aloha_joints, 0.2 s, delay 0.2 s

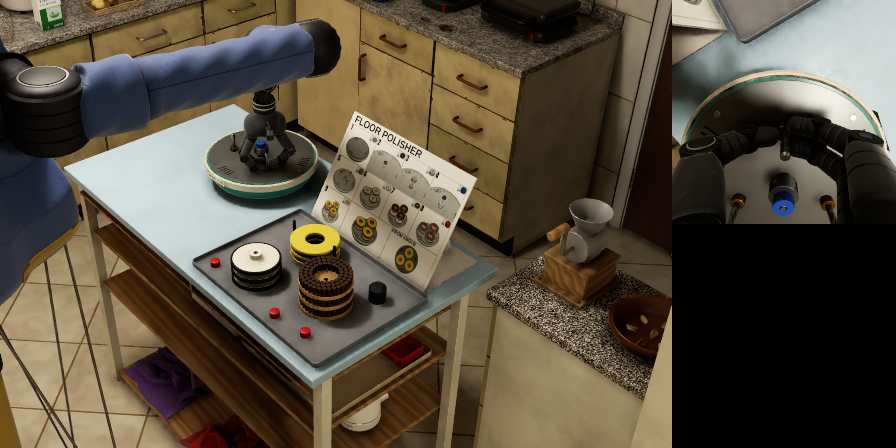R joints 88 26 -111 81 -67 1 15, 853 -156 83, 0 0 -100, -65 76 0, 8, tips 0 -17 159, 15 13 160, -15 14 161. Torso joints 897. Base. Camera -885 -1337 1393, 71 40 -58, 49 -87 1
[1.531, 0.458, -1.945, 1.416, -1.177, 0.015, 0.268, 0.05, 0.000, -0.017, 0.159, 0.015, 0.013, 0.160, -0.015, 0.014, 0.161, 0.897, 0.000, 0.000, 0.000]

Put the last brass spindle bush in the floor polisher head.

[1.532, 0.458, -1.944, 1.416, -1.178, 0.016, 0.268, 0.08, 0.000, -0.020, 0.159, 0.015, 0.016, 0.161, -0.015, 0.016, 0.161, 0.897, 0.000, 0.000, 0.000]
